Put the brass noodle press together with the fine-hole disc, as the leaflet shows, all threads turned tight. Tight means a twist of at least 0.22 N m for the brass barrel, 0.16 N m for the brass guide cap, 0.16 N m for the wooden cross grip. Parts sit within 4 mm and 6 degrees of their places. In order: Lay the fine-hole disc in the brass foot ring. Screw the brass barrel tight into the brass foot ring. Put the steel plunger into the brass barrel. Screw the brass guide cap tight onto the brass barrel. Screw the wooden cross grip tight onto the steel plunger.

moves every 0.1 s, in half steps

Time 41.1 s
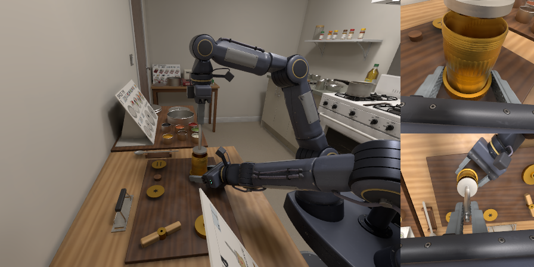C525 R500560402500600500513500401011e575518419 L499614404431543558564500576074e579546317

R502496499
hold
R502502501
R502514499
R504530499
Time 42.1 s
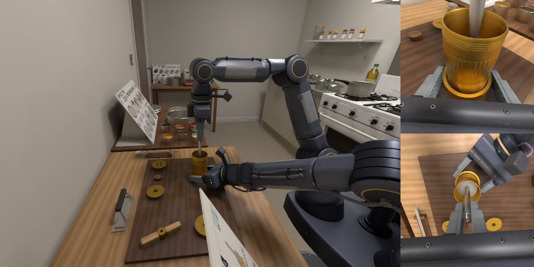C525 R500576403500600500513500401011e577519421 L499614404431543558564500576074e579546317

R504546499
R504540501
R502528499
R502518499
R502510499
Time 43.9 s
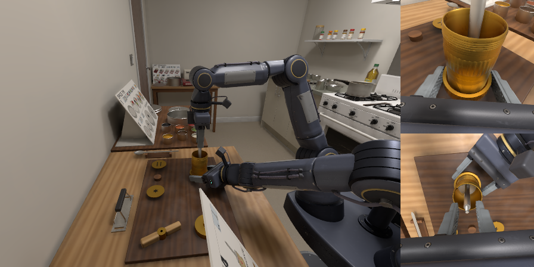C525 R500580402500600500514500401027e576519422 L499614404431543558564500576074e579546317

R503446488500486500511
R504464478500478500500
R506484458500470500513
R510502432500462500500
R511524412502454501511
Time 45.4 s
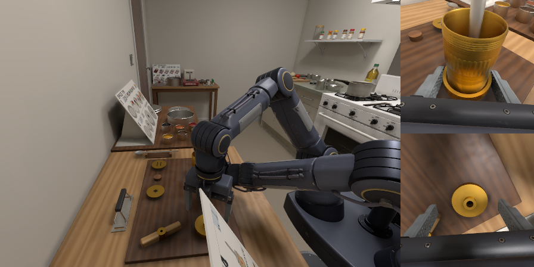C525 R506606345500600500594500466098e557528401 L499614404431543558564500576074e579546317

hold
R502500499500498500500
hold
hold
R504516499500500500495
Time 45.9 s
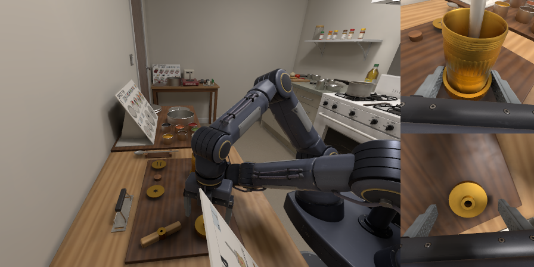C525 R506608344500600500596500470098e557528401 L499614404431543558564500576074e579546317

R504532499
R504538499
R502532499500500500495
R502520501
R502508501499500502495
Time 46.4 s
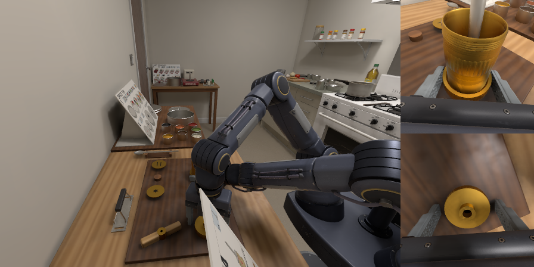C525 R507616344501600500596499471088e555530400 L499614404431543558564500576074e579546317

hold
R502498499500500500495
hold
R502498499500500500495
hold
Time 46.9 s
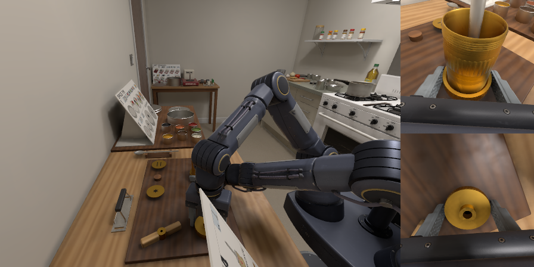C525 R507617344500600500596500470073e555530400 L499614404431543558564500576074e579546317

R502498499502500501495
hold
R502490499500500500495
R502468501500496500500
R501438504499488502500
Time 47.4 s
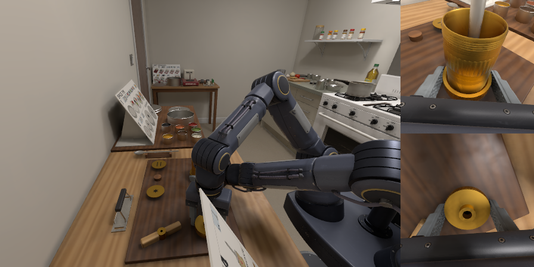C525 R507614345501600501596499472069e555530400 L499614404431543558565500576074e579546317

R500410513499476502500
R499394525500464500500
R497390539500454500500
R497390553500448500500
R496398563500444500500
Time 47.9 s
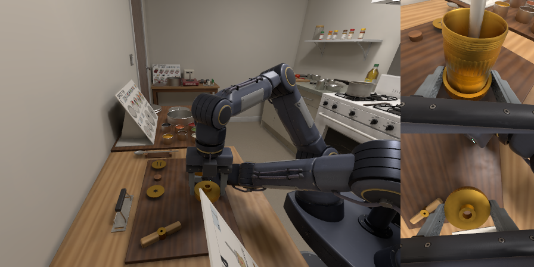C525 R506588353500600500600500506069e562524408 L499614404431543558564500576074e579546317

R495406576500440500500
R494412586502436501500
R494422592502432501500
R492434598500428500500
R491450604500424500500
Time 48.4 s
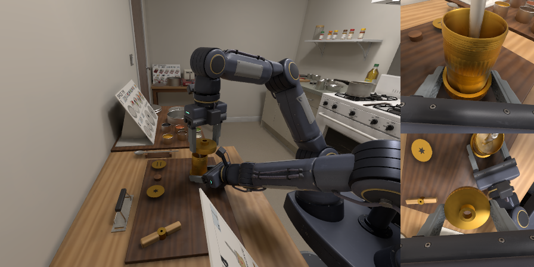C525 R503567376500600500579500561069e569522418 L499614404431543558565500576074e579546317

R491466608502418501500
R491492602502416501500
R493526588500418500500
R496550563500430500500
R501552534502452501500
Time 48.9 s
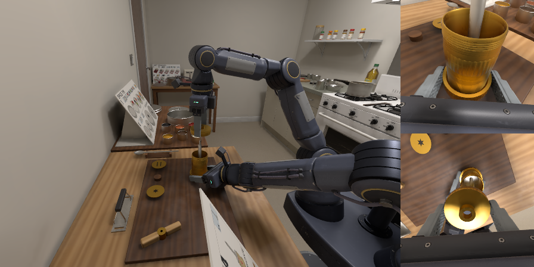C525 R501569401500600500520500598069e574522427 L499614404431543558564500576074e579546317

R503540511502474501500
R502518501500490500500
hold
R502496499
hold
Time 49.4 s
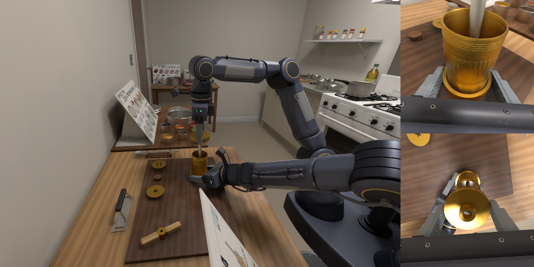C525 R500574402500600500508500600069e574522428 L499614404431543558565500576074e579546317

R504502499e496504507
R504512501
R504522501
R502528501
R502532499
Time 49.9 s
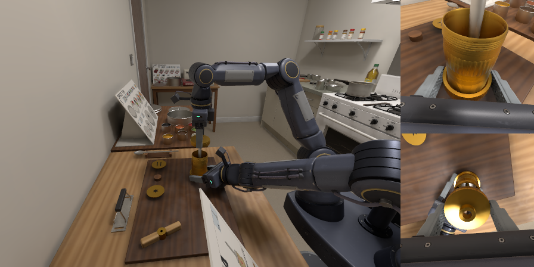C525 R501579403501600500508500600069e574522430 L499614404431543558565500576074e579546317

R502534499
R502534499
R504532499
R504532499
R502526499
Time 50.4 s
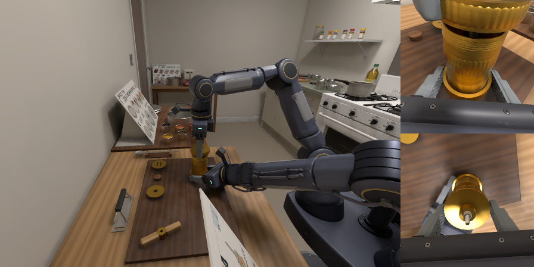C525 R501590403500600500508500600069e574523430 L499614404431543558565500576074e579546317

R502520499
R502514499
R502512499
hold
hold
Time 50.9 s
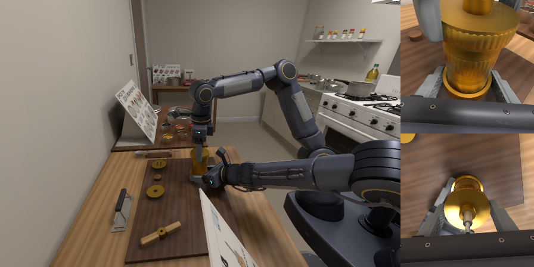C525 R501593403500600500508500600069e573523431 L499614404431543558565500576073e579546317

R502502499500522500500
R502502499500550500500
R502502499500576500500
R502502499500592500500
R502502499500604500500
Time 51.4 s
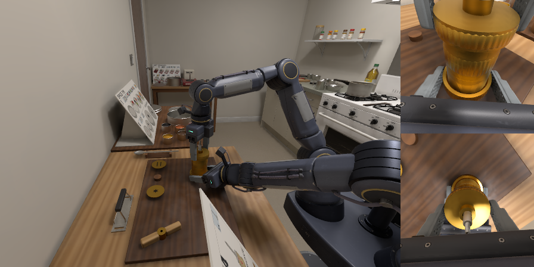C525 R501593403500600500562500578069e573523429 L499614404431543558565500576073e579546317

R502502499500608500500
R502502499500608500500
R502502499500610500500
R502502499500608500500
R502502499500610500500
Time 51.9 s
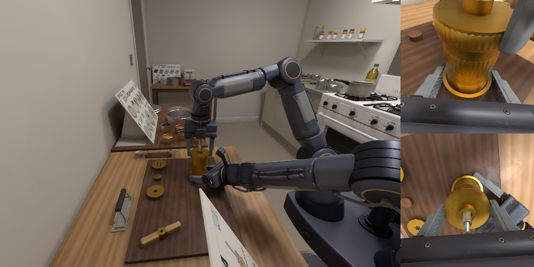C525 R501593403500600500600500492069e574521427 L499614404431543558565500576073e579546317

R502502499500610500500
R502502499500608500500
R502502499500610500500
R502502499500608500500
R502502499500608500500
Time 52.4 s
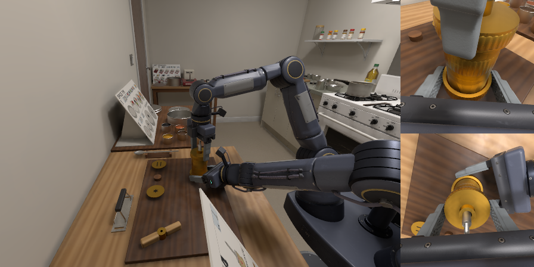C525 R501593403500600500549500413069e575520424 L499614404431543558565500576073e579546317

R502502499500610500500
R502502499500610500500
R502502499500610500500
R502502499500610500500
R502502499500608500500
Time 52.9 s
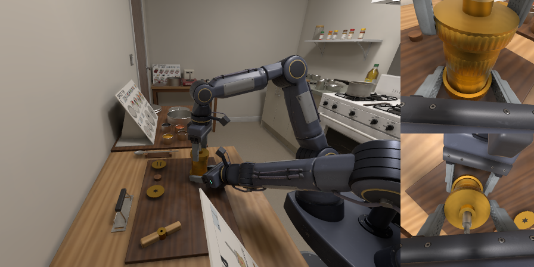C525 R501593402500600500463500407069e575519422 L499614404431543558565500576073e579546317

R502502499500610500500
R502502499500608500500e497502497
R502502499500608500500
R502502501500608500500
R502502501500608500500
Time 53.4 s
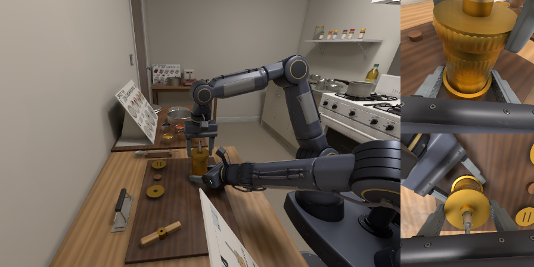C525 R501593402500600500401500489069e576519420 L499614404431543558565500576073e579546317

R502504499500608500500
R502504499500608500500
R502504499500600500500
R502502499500582500500
R502504499500560500510
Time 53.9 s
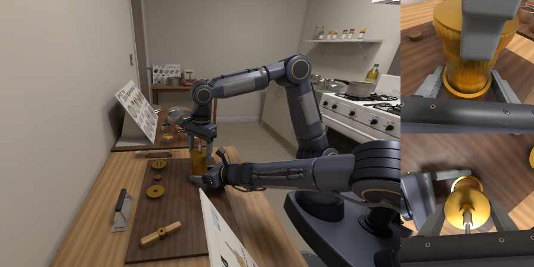C525 R501593402500600500426500567069e576518417 L499614404431543558565500576073e579546317

R502504499500532500508
hold
hold
hold
hold
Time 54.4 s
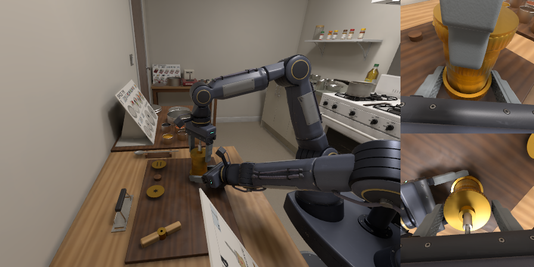C525 R500594402500600500432500573077e576518417 L499614404431543558565500576073e579546317

R504496499500496500500
R504496499500476500500
R502498501500452500500
R502498501500426500500
R502498499500410500500
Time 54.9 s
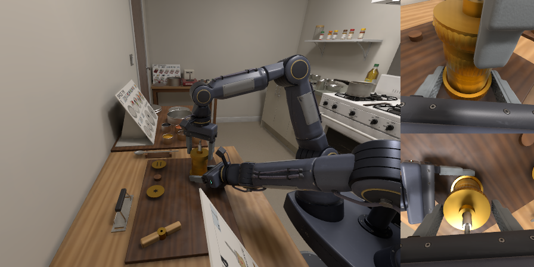C525 R501594403500600500412500548077e576518418 L499614404431543558564500576073e579546317

R503498497500398500500
R502498499500396500500
R502496501500392500500
R502496501500392500500
R502498499500392500500
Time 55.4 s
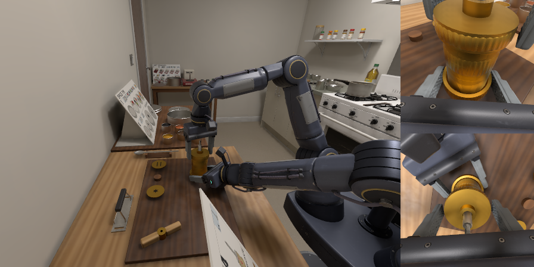C525 R501594403500600500416500446077e576519420 L499614404431543558564500576073e579546317

R503498497500394500500
R502498499500394500500
R502498499500392500500
R502498499500392500500
R502498499500392500500
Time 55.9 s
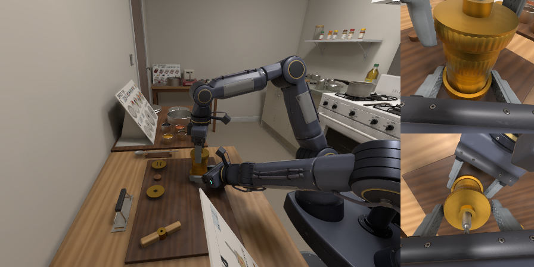C525 R501594402500600500487500401077e575520422 L499614404431543558564500576073e579546317

R502498499500392500500
R502498501500392500500
R502498499500394500500
R502498499500392500500
R502496499500392500500e494506515
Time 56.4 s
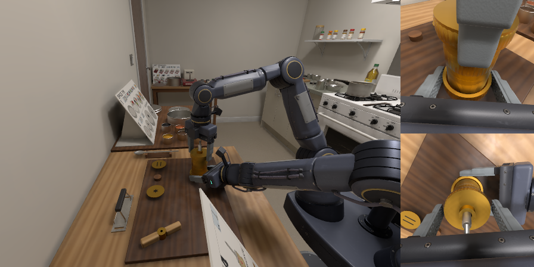C525 R501594403500600500581500442077e575520424 L499614404431543558564500576073e579546317

R502496499500390500500
R502498499500392500500
R502498499500392500500
R502498499500392500500
R502498499500394500500
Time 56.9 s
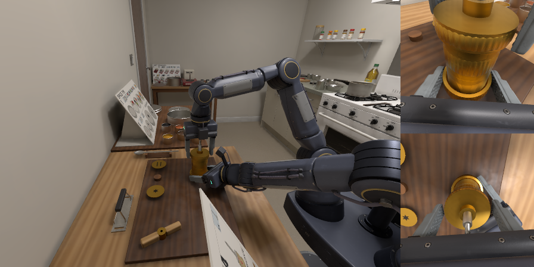C525 R501593402501600500593499536077e574522427 L499614404431543558565500576073e579546317

R502498499500390500500
R502498501499392502500
R502498499499396502500
R502496499500404500495
R502498499500424500500
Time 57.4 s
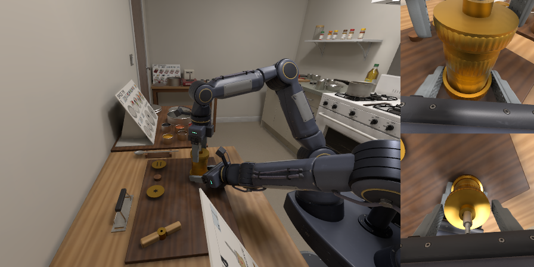C525 R501593403500600500527500596077e573523430 L499614404431543558565500576073e579546317

R502498499500444500500
R504498499500468500500
hold
R502498499500500500495
hold
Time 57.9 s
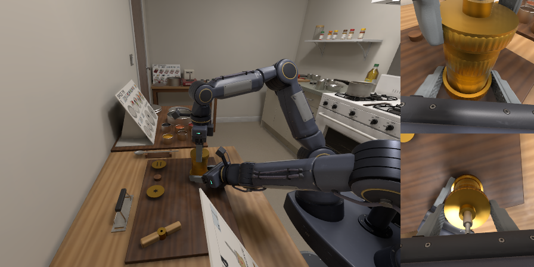C525 R501593403501600500508500600070e573523430 L499614404431543558565500576073e579546317

R502498499500500500495
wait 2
R502498499500524500500
R502498501499550502500
R502498501501576502500
R502498499502592501500
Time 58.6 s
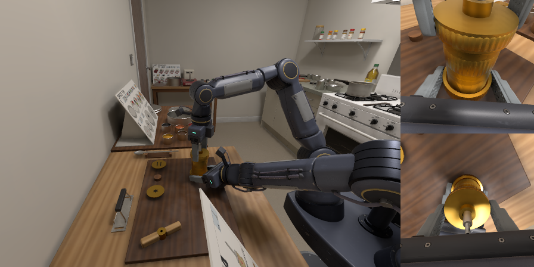C525 R501593402500600500547500588070e574523429 L499614404431543558565500576073e579546317

R502498499500604500500
R502498501500604500500
R502498501500608500500
R502498501500606500500
R502498501502608501500
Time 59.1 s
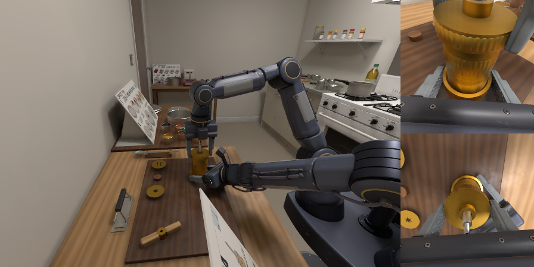C525 R501593402500600500599500511070e574521427 L499614404431543558565500576073e579546317

R502498501502610501500
R502498501500608500500
R502498501500608500500
R502498499500606500500e499500498
R504498499500608500500
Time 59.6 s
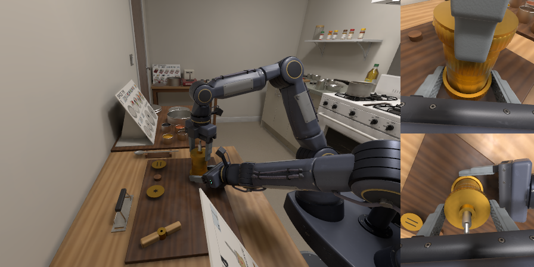C525 R500593402500600500564500423070e575520425 L499614404431543558565500576073e579546317

R504498499500610500500
R504498499500608500500
R504498499500608500500
R504498499500608500500
R504498499500608500500
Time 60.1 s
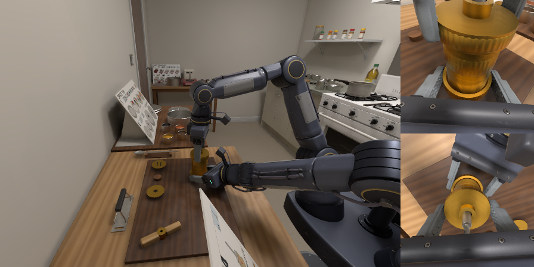C525 R500594403500600500471500404070e575519423 L499614404431543558565500576073e579546317

R504498499500606500500
R504498499500608500500
R502498499500608500500
R502498499500606500500
R502498499500608500500
